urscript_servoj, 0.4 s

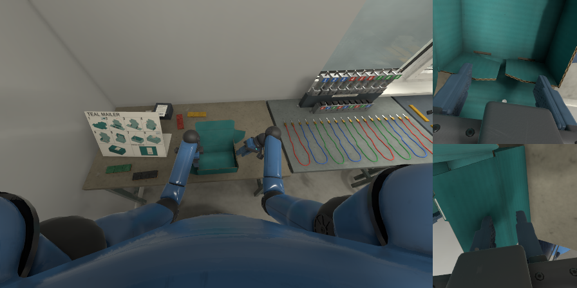R joints 13 11 91 37 -108 -4, 487 -176 111, -1 59 -81, 1 -81 -59, 30. L joints -18 11 93 0 -104 -74, 485 84 85, 2 0 -100, -100 3 -2, 84. Torso joints 727. Base. Camera 95 -5 858, 53 -4 -85, -7 -100 0
servoj([0.2202, 0.1842, 1.5950, 0.6458, -1.8785, -0.0656]) # right
rq_move(173) # right
servoj([-0.3138, 0.1985, 1.6292, -0.0031, -1.8117, -1.2920]) # left
rq_move(28) # left
set_torso([0.727])
set_base([0.000, 0.000, 0.0000])

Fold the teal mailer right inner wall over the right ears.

servoj([0.2079, 0.1848, 1.4630, 0.7458, -1.7829, -0.1082]) # right
servoj([-0.3082, 0.2054, 1.5925, 0.0042, -1.8006, -1.2958]) # left
rq_move(26) # left
